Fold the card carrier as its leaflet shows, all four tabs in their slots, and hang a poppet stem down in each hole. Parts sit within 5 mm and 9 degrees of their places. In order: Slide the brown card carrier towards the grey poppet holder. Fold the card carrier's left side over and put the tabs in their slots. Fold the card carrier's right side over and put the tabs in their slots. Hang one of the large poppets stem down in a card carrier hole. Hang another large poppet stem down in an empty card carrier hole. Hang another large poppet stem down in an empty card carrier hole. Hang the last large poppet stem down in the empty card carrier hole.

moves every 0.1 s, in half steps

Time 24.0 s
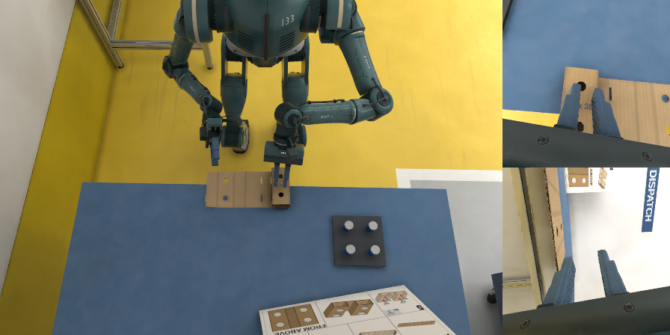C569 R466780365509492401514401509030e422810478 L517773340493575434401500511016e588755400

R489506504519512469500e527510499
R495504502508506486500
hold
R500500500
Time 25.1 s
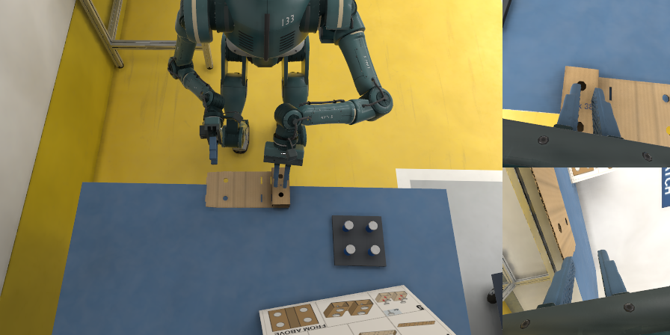C569 R465781365503500400500400500030e425811478 L517774341493575435401500511016e588755400

hold
hold
R496512500 L499512502
R495524497 L499524502500502500500
R493536492 L499532502500504500500
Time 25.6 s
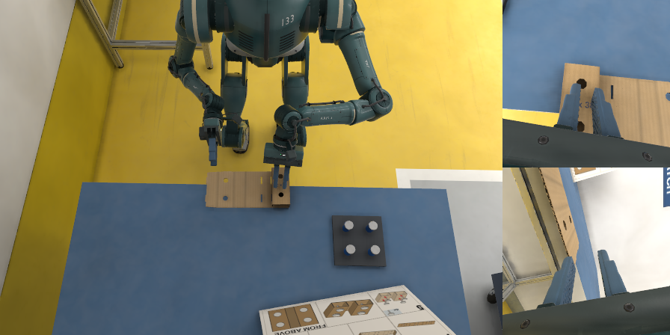C569 R464783365504500400500400500030e426811480 L517777341492575435401500512016e588756400

R493536486500502500500 L500530500
R494528475e505502489 L500524500500502500500
R496516465500500500487e500502471 L498516499
R498508462e501502463
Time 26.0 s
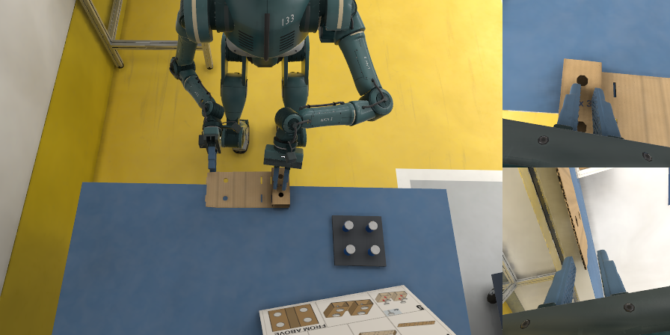C569 R463788359503500400500400500024e427812478 L517780341492575434401500513016e589758401

R501504463e504502467
R502502472
R501500483
hold
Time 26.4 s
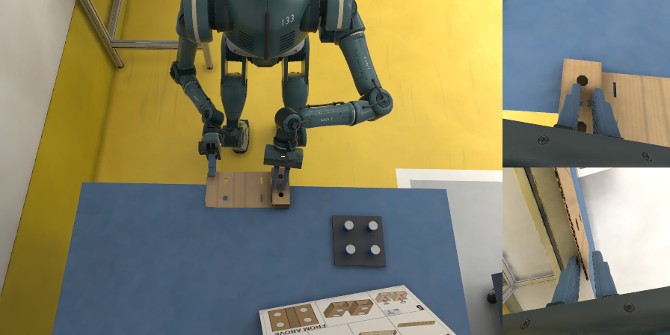C569 R463789354503500400500400500017e428812473 L517780341492575434401500513016e589758401

hold
hold
R499500497500502500482
hold
hold
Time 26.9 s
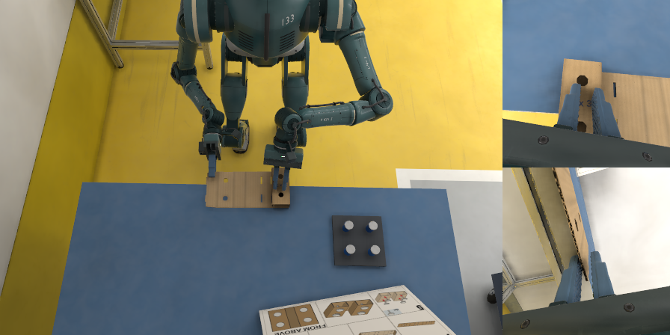C569 R463788354502500400500400500009e429812473 L517780341492575434401500513016e589758401

R500502500
hold
hold
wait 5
R501502498
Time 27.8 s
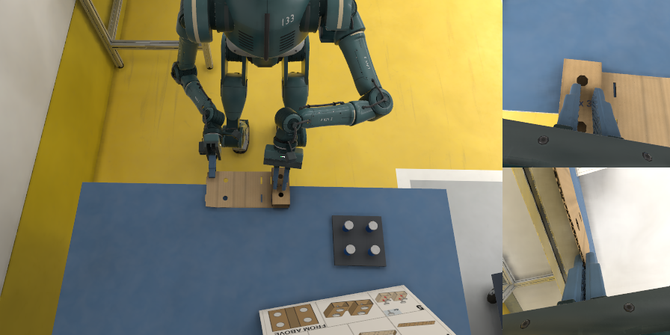C569 R463789354502499400500400501002e429812473 L517780341492575434401500513016e589758401

hold
hold
R501498498501498512500
R501496498501498527500
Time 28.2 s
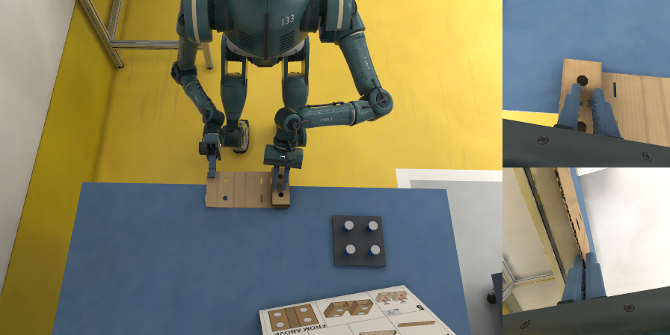C569 R463788354502499400503400501002e428812472 L517780341492575434401500513016e589758401

R501490498501498547500e456484475
R503486499498498561500e447478467
R505484498500498572500e441474460
R507484499499498579500e443470456
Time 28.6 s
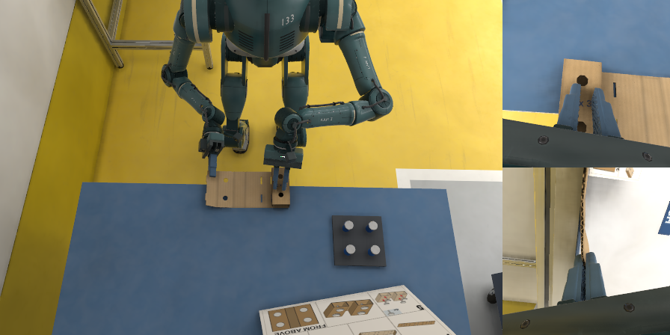C569 R464786354502500400542409501002e419808466 L517780341492575434401500513016e589758401

R510484498499498583500e448468454
R510484498498498585500e455466455
R512484497497498584500e463466456
R514484498497498582500e467468456
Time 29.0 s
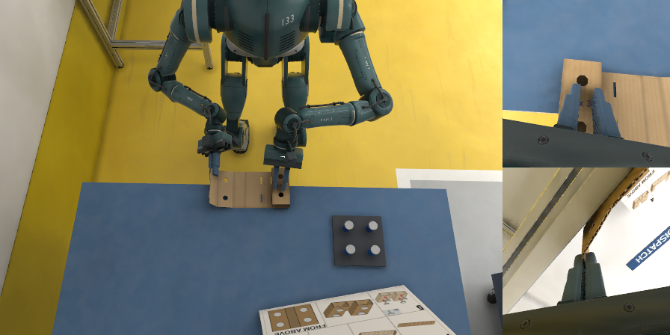C569 R466783354502500400586448501002e410802457 L517780341492575434401500513016e589758401

R514484498497498584500e474468457 L500512500
R516486499497498584500e479470460
R518486499497498584500e483470461
R519488498498498585500e485472460
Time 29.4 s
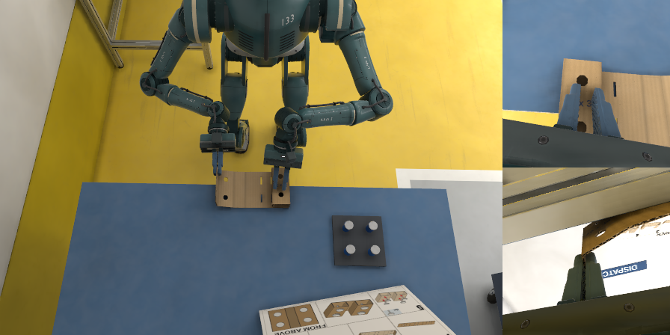C569 R469780354501500400600506501002e406795448 L517780341492575434401500513016e589758401

R522486499497496582500e490472460
R525482498497496582500e495474458
R529482500497496582500e500474458
R531486499498496585500e502474457
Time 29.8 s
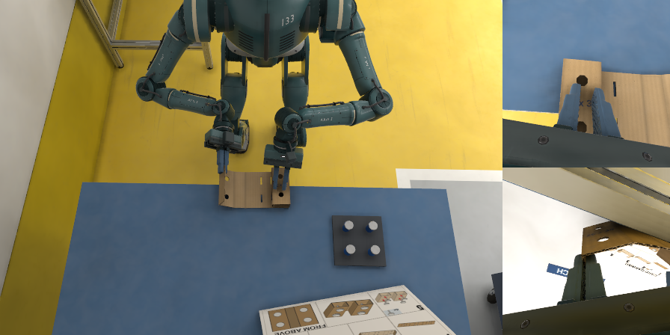C569 R472777354501500400584555501002e405790439 L517780341492575434401500513016e589758401

R535488501498496585500e506474459
R537490501499494583500e508474458
R539494502497494582500e512474459
R541498501497494584500e517476459
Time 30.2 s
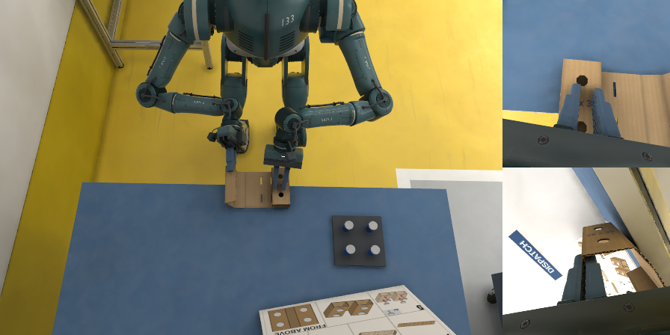C569 R480775354501500400531595501002e408786430 L517780341492575434401500513016e589758401

R541502501498496585500e520476461
R541506501499496583500e522476462
R541508501499496583500e522474462
R541508501499496583500e525474461
